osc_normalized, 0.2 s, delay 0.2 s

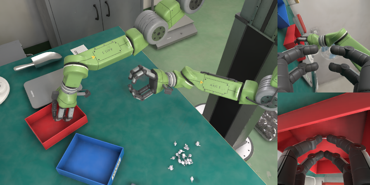R 735 -188 27, 42 -7 -90, 8 100 -4, 6, tips 18 -9 147, 18 13 147, -18 6 146, -18 -6 146. L 469 -96 151, 96 -20 18, -23 -25 94, 19, tips 18 18 131, 18 -17 131, -18 -17 131, -18 18 131. Camera 751 452 834, -33 -56 -76, -86 50 0

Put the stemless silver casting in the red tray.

[0.002, 0.001, -0.006, 0.000, 0.000, 0.000, 0.83, 0.000, -0.013, 0.002, 0.000, 0.009, -0.001, 0.000, 0.011, 0.001, 0.000, -0.011, 0.001, 0.000, 0.000, 0.000, 0.000, 0.000, 0.000, 0.69, 0.000, 0.000, 0.000, 0.000, 0.000, 0.000, 0.000, 0.000, 0.000, 0.000, 0.000, 0.000]
